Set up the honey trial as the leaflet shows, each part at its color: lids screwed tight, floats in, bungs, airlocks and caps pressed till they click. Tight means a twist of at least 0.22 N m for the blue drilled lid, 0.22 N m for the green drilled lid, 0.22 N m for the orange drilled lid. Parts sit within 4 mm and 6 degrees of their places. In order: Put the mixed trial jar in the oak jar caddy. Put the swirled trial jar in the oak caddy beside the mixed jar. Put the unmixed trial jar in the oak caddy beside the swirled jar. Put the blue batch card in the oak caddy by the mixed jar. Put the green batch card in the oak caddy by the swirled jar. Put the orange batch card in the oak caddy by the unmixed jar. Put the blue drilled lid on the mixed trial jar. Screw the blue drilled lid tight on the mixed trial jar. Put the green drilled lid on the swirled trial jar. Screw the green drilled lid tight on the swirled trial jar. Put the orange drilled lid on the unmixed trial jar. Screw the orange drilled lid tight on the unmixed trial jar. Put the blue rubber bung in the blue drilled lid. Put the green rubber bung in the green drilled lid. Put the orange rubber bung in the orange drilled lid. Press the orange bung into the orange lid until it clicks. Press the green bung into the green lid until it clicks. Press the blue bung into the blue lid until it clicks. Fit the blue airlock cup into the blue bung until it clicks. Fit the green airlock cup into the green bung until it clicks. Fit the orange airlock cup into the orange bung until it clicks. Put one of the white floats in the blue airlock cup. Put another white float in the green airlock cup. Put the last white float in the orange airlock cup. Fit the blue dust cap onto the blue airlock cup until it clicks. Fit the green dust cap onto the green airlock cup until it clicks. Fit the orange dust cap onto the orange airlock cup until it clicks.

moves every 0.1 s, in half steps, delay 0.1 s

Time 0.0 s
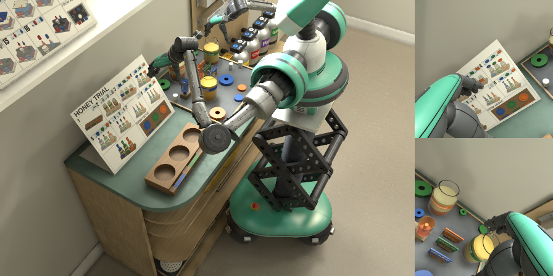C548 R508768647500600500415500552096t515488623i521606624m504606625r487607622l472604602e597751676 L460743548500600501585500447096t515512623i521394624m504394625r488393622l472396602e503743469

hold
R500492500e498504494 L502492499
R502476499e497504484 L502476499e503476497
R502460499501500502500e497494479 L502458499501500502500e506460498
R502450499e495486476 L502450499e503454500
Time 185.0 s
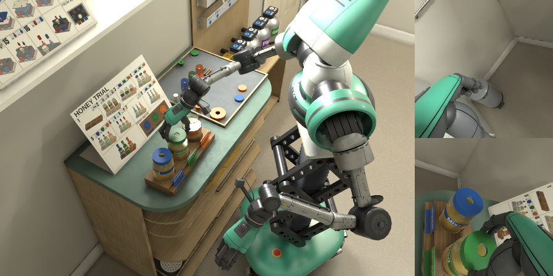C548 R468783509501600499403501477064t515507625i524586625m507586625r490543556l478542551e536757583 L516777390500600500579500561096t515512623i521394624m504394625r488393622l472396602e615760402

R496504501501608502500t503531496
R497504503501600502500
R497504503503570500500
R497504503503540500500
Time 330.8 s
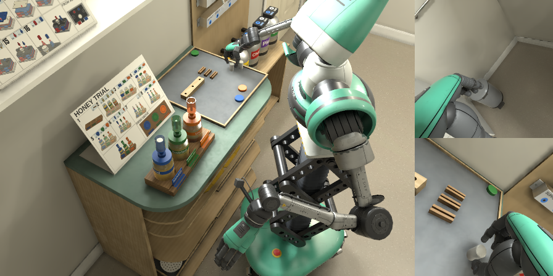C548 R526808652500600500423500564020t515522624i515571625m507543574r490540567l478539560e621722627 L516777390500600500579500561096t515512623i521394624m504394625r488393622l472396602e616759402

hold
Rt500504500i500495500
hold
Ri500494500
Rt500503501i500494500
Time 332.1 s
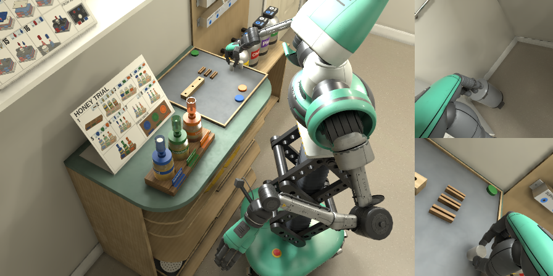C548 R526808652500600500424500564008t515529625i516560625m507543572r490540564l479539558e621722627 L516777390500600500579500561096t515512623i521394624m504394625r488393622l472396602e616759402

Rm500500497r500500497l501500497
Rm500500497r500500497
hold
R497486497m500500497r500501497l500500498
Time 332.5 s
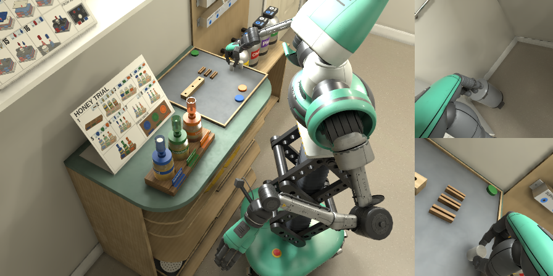C548 R526808652500600500424500564008t515529624i516560626m507544568r490540560l479539555e621722627 L516777390500600500579500561096t515512623i521394624m504394625r488393622l472396602e616759402

R492458491
R479438476500498500500
R459430453500490500500t502514497m500500497r500501498l500501498e491492505
R443432438502484499500e476496513
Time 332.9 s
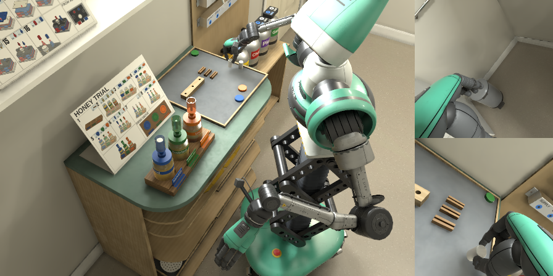C548 R522797646500600500421500562008t515529625i516560626m507544566r490541558l479540553e622720627 L516777390500600500579500561096t515512623i521394624m504394625r488393622l472396602e616759402

R435440429500482500500e460494519
R433452426499480498500m500501499r499501499l500501499e448494522
R430452426499480498500e443492523
R430456423500480500500e432490522
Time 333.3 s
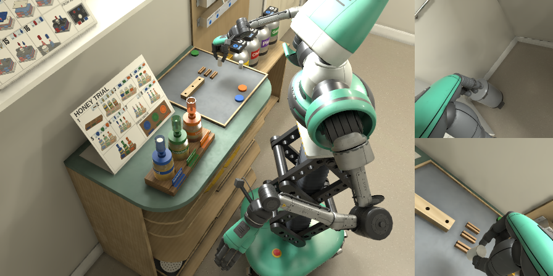C548 R507785631500600500413500550008t516529625i516561626m507544563r490542556l478541551e611718632 L515777390500600500579500561096t515512623i521394624m504394625r488393622l472396602e616759402

R430460420500480500500e426492519
R432462419500480500500
R432460419498482501500
R437464416498482501500
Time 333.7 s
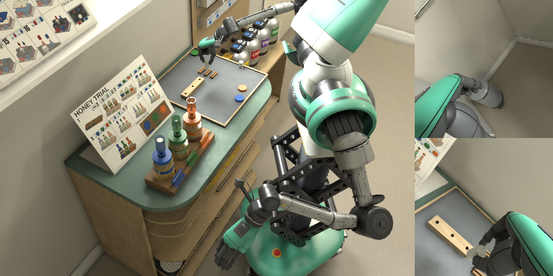C548 R492777613500600500407500537008t516529625i516561626m507545563r490542556l478541551e594715635 L516777390500600500579500561096t515512623i521394624m504394625r488393622l472396602e616759402

R442462413500480500500
R447462409500480500500
R450464406500482500500
R455464404498482501500
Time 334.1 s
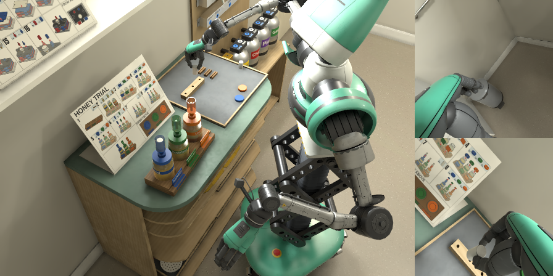C548 R480769593500600500403500523008t516529625i516561626m507545563r490542556l478541551e575710634 L516777390500600500579500561096t515512623i521394624m504394625r488393622l472396602e616759402

R461464401498480501500
R467464399500480500500
R471466397500480500500e425470470 Le499500498
R477468395498482501500e429470464
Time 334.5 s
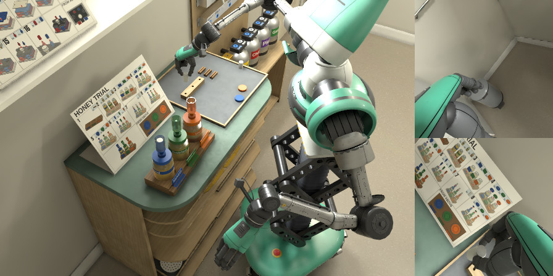C548 R473761571501600500400501508008t516529625i516561626m507545563r490542556l478541551e558704629 L516777390500600500579500561096t515512623i521394624m504394625r488393622l472396602e616759402

R483466395498482501500e432472459
R489468393500480500500e435474456
R491470393500480500500e439470452
R493472392498480501500
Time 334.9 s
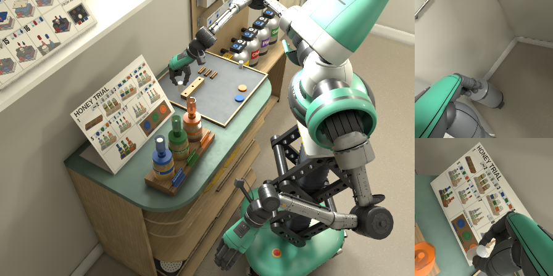C548 R470755548501600500400501494008t516529625i516561626m507545563r490542556l478541551e544697619 L516777390500600500579500561096t515512623i521394624m504394625r488393622l472396602e616758402

R494472391498482501500
R494472391498482501500
R496476392500480500500e448480431
R495482400500482500500e456482435
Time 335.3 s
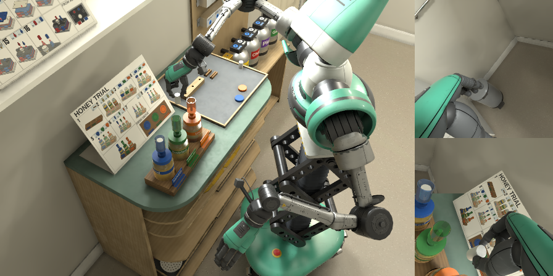C548 R468749524500600500402501480008t516529625i516561626m507545563r490542556l478541551e532693605 L516777390500600500579500561096t515512623i521394624m504394625r488393622l472396602e616759402

R497490415498486501500e466488442
R498500440498490501500
R498504467
R499508487
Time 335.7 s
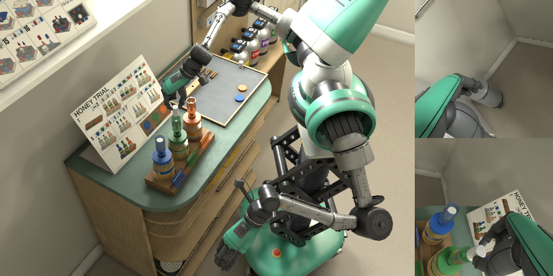C548 R468748510500600500404500472008t516529625i516561626m507545563r490542556l478541551e526692596 L516778390500600500579500561096t515512623i521394624m504394625r488393622l472396602e616759402

hold
hold
hold
hold
R498512501
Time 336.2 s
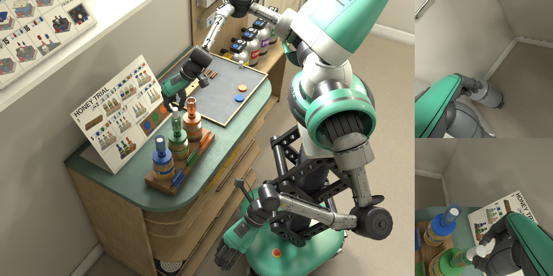C548 R468749510500600500404500472008t516529625i516561626m507545563r490542556l478541551e526692595 L516777390500600500579500561096t515512623i521394624m504394625r488393622l472396602e616759402

R498524501500500497500
R500528500
R500526500
R500524500
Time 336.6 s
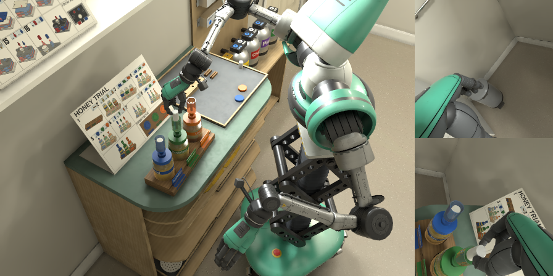C548 R468754510501600500404501472008t516529625i516561626m507545563r490542556l478541551e525694595 L516778390500600500579500561096t515512623i521394624m504394625r488393622l472396602e616759402

R500522500
R501514502
hold
hold
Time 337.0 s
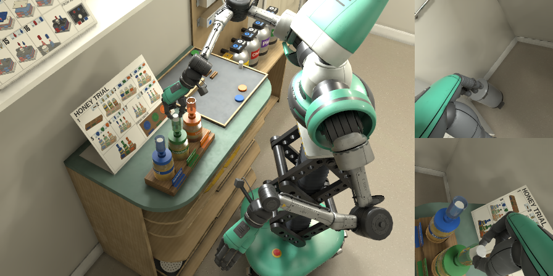C548 R468758510501600500404501472008t516529625i516561626m507545563r490542556l478541551e525696595 L516778390500600500579500561096t515512623i521394624m504394625r488393622l472396602e616759402

hold
Rt500507498i501493498
Rt499500500i500499500
Rt500499500i500501500
Rt500499500i500502500
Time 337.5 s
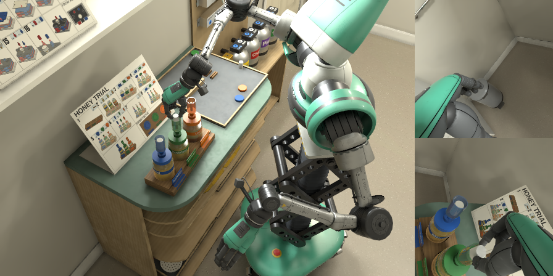C548 R468758510501600500404501472011t515528625i515562626m507545563r490542556l478541551e525696595 L516778390500600500579500561096t515512623i521394624m504394625r488393622l472396602e616759402

Rt501498500i500502500
Rt501497500i500503500
Rt500496499i499506499m500500502r500500503l500500502
Rt499499499m499499507r500499504l500499503
